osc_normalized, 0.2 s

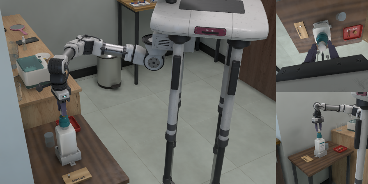R 592 423 274, 0 0 -100, 65 -76 0, 34. Base. Camera 26 1685 1204, 15 -84 -53, -98 -18 1

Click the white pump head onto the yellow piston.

[0.000, 0.000, 0.000, 0.000, 0.000, 0.000, 0.24, 0.000, 0.000, 0.000]
